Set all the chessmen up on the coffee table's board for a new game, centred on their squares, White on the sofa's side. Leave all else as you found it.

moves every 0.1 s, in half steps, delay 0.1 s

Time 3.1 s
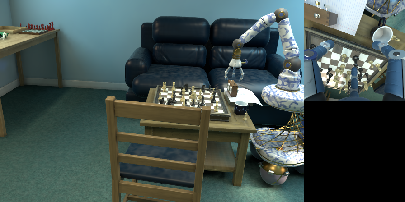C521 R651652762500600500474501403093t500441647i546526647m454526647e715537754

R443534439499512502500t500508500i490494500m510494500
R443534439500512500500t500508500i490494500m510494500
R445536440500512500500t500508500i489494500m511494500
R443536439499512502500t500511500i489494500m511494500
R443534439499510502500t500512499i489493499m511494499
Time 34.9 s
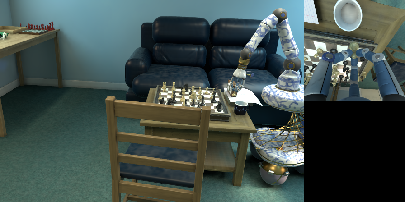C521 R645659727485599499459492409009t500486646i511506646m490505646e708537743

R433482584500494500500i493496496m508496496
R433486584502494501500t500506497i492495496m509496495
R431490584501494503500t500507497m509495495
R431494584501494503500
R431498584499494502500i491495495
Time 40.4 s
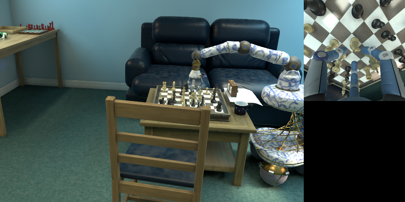C521 R580672755500600500402500482040t500472646i524514646m476514647e660593749

R503542499
R503556499
R501556498
R501550498
R500536500t500502500i498499500m503498500
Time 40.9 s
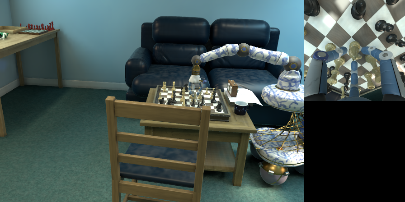C521 R581682755500600500402500482040t500472646i524514646m476514647e659598749

R500522500t500505500i496498500m505497500
R500512500
Rt500505500i496498500m505497500
Rt500505500i496497500m505497500
R500500500t500504500i496497500m505497500
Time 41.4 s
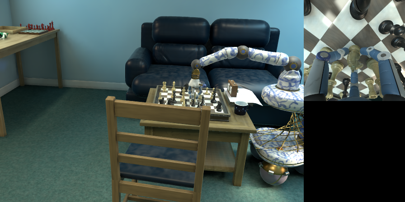C521 R581688755500600500402500482030t500477646i520512646m480511647e658601749

Rt500505500i496497500m505497500
Rt500502500i498499500m501500500
Rt500503499i496498498m505497498
Rt500506497i492496496m509495495
Rt500507496i490495495m511494494
R500496500
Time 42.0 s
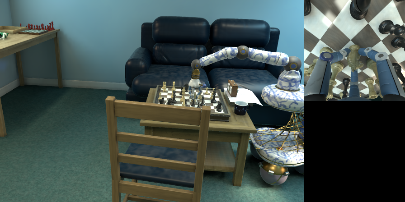C521 R581688755500600500402500482021t500482647i517510647m484509647e658601749

R502480501t500506497
R503458503500498500500m509495495
R507430511500492500500
R511410521498486499500
R523408542498472499500
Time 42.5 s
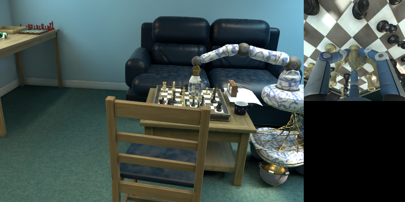C521 R581680756500600500402500479020t500482646i517509646m485509646e660595750

R535424562500460500500
R545450576500448500500
R551474587500440500500e543464564
R554496592500436500500
R553510594500436500500
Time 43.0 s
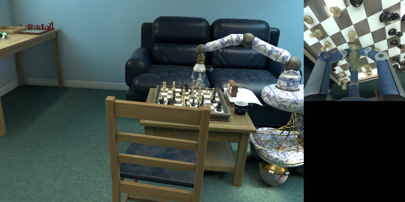C521 R591664772499600500417500444020t500482646i517509646m485509646e669580761

R554520592501436498500
R552526591501436498500
R552530591500436500500
R551536589500438500500
R548546584500442500500
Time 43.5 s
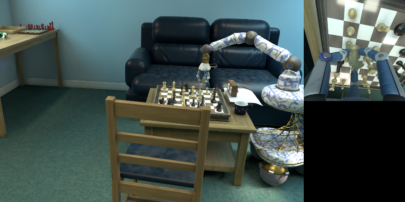C521 R605669797500600500462500407020t500482646i517509646m485509646e680579777

R544554573500448500500
R529554549500466500500
R515548524500482500500
R505528510502492501500
R503510503
